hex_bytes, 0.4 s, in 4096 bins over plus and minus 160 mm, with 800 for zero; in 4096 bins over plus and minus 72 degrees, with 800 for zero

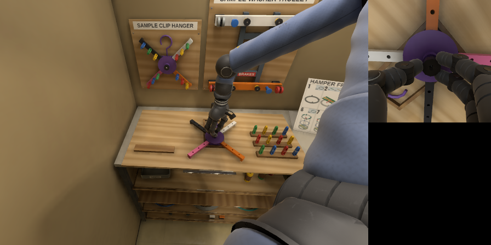R 164 642 643, -1 100 -1, -77 -1 -64, 17, tips 0 -21 175, 15 19 177, -15 19 177. Base. Head -32 41. Camera 1544, 0 67 74, 100 1 0

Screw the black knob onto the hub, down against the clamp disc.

81D80B8037F97EDCA1FBA800800800800800800800800800800800800800800
